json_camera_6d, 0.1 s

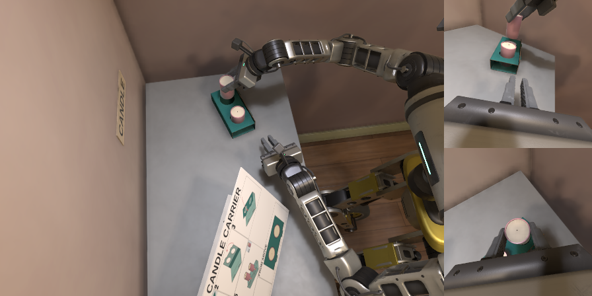R 18 -213 1087, -62 24 74, 20 -87 45, 47. L 142 -22 1051, -33 -57 75, 92 -37 12, 13. Base. Camera 994, -5 -47 -88
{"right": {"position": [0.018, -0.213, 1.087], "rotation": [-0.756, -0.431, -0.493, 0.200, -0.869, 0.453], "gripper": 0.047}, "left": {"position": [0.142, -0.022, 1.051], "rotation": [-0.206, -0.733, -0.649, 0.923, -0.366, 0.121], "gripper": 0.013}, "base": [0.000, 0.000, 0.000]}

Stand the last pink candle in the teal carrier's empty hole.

{"right": {"position": [0.018, -0.211, 1.091], "rotation": [-0.756, -0.431, -0.493, 0.199, -0.869, 0.453], "gripper": 0.037}, "left": {"position": [0.142, -0.022, 1.051], "rotation": [-0.206, -0.733, -0.649, 0.923, -0.366, 0.120], "gripper": 0.013}, "base": [0.000, 0.000, 0.000]}
